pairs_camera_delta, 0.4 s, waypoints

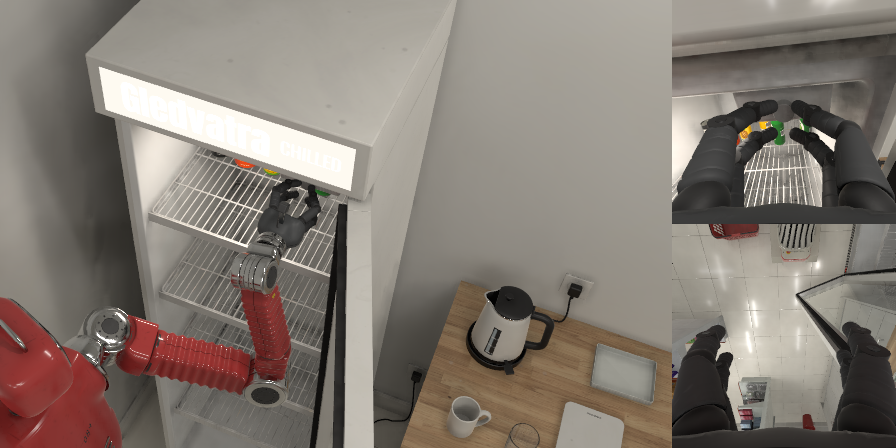R -155 686 1441, -8 67 74, 36 -68 64, 126, tips 18 -74 147, 18 74 147, -18 74 147, -18 -74 147. L -70 -65 1721, 36 -67 65, 91 39 -10, 14, tips 18 15 146, 18 -15 145, -18 -15 145, -18 15 145. Camera 2961, 8 -67 -74

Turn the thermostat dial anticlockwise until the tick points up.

R: position x=+0 y=+0 z=+0 | L: position x=+3 y=-8 z=+6 grip=+5 thumb thumb_x=+0 thumb_y=+2 thumb_z=+1 index index_x=+0 index_y=-3 index_z=+2 middle middle_x=+0 middle_y=-3 middle_z=+2 ring ring_x=+0 ring_y=+2 ring_z=+2
